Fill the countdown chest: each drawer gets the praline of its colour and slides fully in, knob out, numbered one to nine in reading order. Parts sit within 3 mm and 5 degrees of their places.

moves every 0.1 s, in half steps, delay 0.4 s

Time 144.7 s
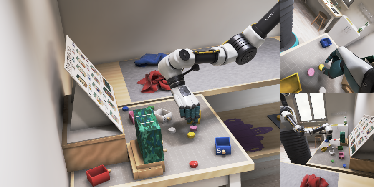C523 R527673589500600500544500410008t515530624i516562625m507543571r490540563l479539557e586627640

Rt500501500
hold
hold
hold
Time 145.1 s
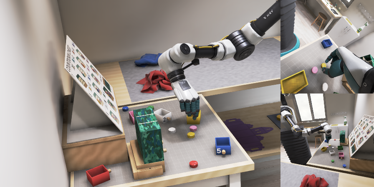C523 R527673590501600500543500410008t515530624i516563626m507543574r490540566l479539559e586627643

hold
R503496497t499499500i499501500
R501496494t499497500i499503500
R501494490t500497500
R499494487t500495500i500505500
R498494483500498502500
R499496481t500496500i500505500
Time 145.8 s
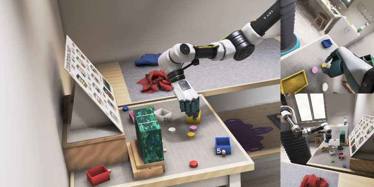C523 R527673590501600500543500410008t515530624i515564626m507543574r490540566l479539559e586627642

R498496483t500497500
R498494485t500496500i500503500
R499494489
R501496494
